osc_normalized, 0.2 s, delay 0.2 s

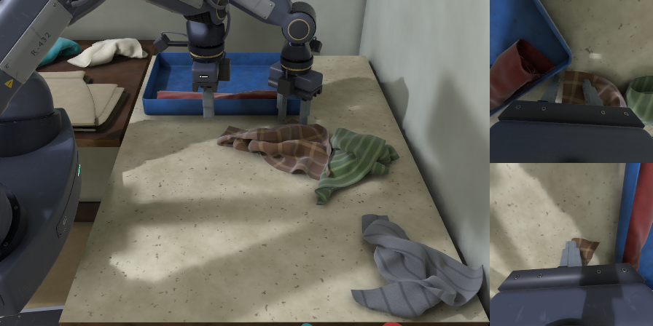R 427 194 85, -1 0 -100, 15 99 -1, 0. L 618 255 19, 0 0 -100, 71 -71 0, 46. Base. Camera 398 -712 611, 9 80 -59, 99 -11 0

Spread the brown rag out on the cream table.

[0.000, 0.000, 0.000, 0.000, 0.000, 0.000, 0.95, 0.002, -0.005, -0.020, 0.000, 0.000, 0.000, 0.16, 0.000, 0.000, 0.000]
